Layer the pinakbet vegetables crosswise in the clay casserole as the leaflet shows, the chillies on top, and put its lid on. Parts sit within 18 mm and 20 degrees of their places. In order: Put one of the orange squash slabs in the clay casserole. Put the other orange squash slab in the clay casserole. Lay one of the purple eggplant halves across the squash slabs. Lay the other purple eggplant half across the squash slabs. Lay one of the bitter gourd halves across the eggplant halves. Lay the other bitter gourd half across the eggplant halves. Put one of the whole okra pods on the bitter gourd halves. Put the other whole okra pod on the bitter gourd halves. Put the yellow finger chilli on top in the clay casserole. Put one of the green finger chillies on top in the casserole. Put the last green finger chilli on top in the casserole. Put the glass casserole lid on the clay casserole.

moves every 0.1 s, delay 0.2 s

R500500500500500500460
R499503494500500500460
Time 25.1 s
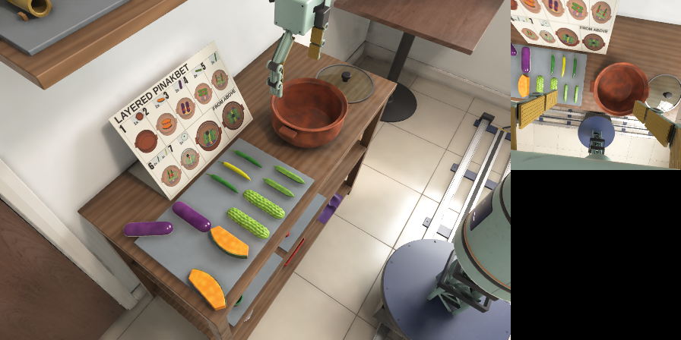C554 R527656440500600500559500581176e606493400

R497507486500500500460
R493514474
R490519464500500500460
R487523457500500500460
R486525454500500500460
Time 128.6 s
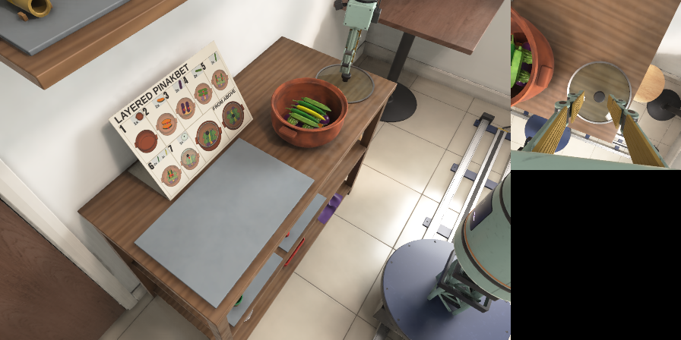C554 R586706520499600499537502593062e621524465

hold
R500501500
hold
hold
R500508501
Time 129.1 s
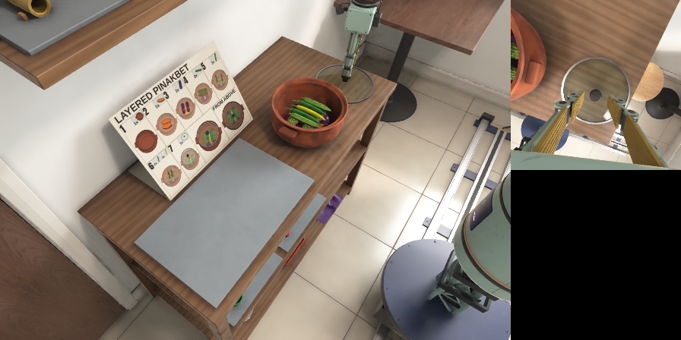C554 R587708520500600500537500593062e620525466

R500516501
R499522501
R499520500
R500514500
R500509500500501501460
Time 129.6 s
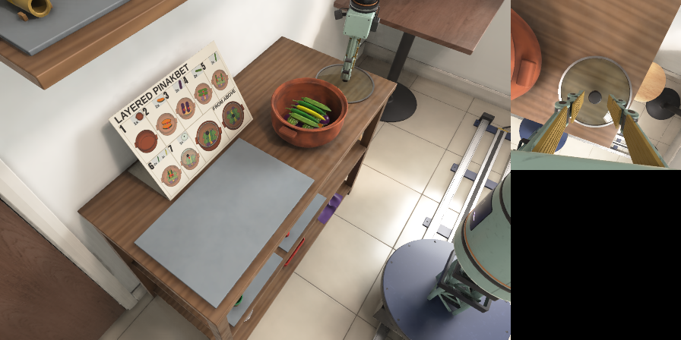C554 R587714521500600500537500593062e618529468

R500504500
hold
hold
hold
hold
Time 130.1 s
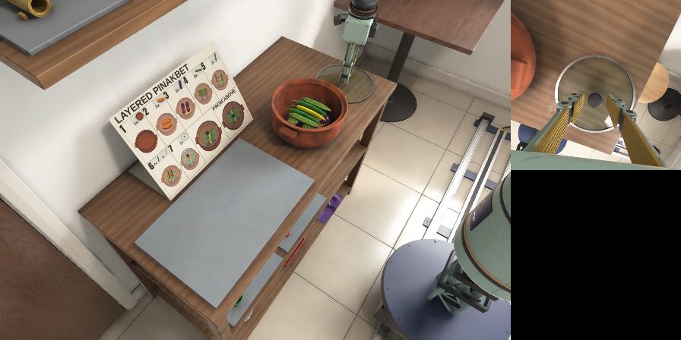C554 R587719521500600500538501592043e617532470

hold
hold
R500489500
R500476500
R499459498
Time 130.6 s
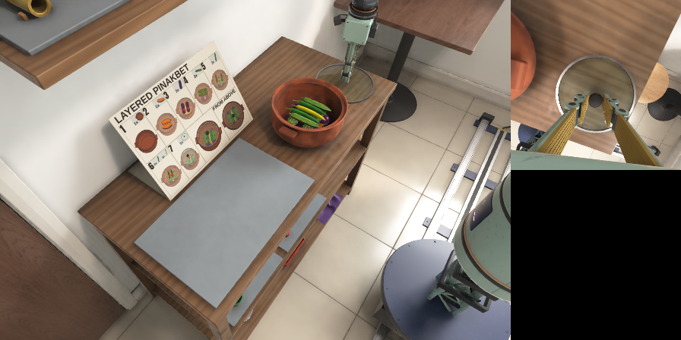C554 R587718521500600500538501592034e617532470

R498449497
R495442494
R492443490
R486456483
R481470476
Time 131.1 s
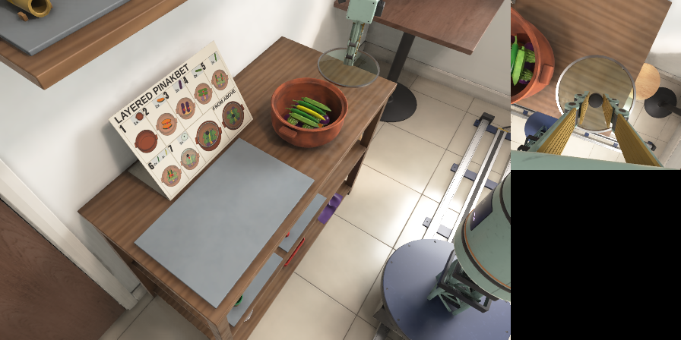C554 R585695519499600500538500592034e623518460

R473483466
R468491458
R464496453
R464498453
R464500453
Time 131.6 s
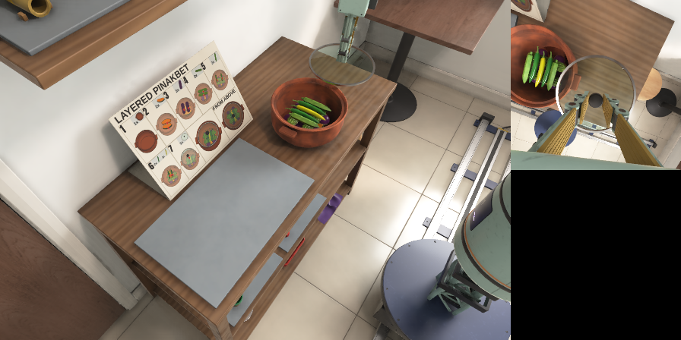C554 R573684503500600501538499592034e620508445

R465501453
R465502453
R465502453
R467502458
R472501465
